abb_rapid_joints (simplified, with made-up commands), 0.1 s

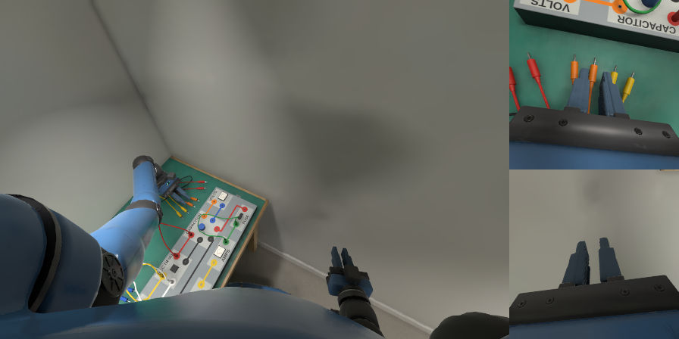R joints 0 -61 144 0 -21 0, 284 -216 215, 87 0 -49, 0 100 0, 18. L joints 36 33 42 24 -109 36, 459 382 38, -21 -62 -75, -95 32 0, 18. Torso joints 766. Base. Camera 101 11 861, 57 9 -82, 16 -99 0
T_ROB_R: MoveAbsJ [0.0,-61.4,143.7,0.1,-21.4,-0.2], v10, fine, tool0;
T_ROB_R: g_MoveTo 18.4;
T_ROB_L: MoveAbsJ [35.7,32.7,42.1,23.8,-108.6,36.4], v10, fine, tool0;
T_ROB_L: g_MoveTo 18.4;
Set_torso [765.6];
Set_base [0.0,0.0,0.0];

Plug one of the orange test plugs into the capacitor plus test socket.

T_ROB_R: MoveAbsJ [0.3,-61.4,143.7,0.6,-21.4,-0.7], v20, fine, tool0;
T_ROB_L: MoveAbsJ [35.5,33.7,37.2,24.6,-106.0,35.4], v200, fine, tool0;
Set_base [0.2,0.0,0.0];
